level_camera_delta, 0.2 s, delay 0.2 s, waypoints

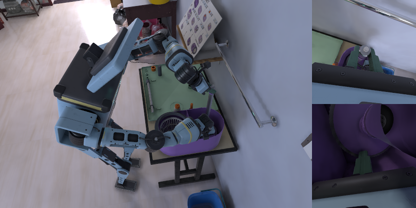R 209 1156 653, 8 99 11, 98 -9 15, 0. L 221 783 716, 68 71 17, 24 -1 -97, 24. Base. Camera 1959, -6 77 63, 100 7 0

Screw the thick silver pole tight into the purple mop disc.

R500502500500499500501 L501502501499621499476 B500500500
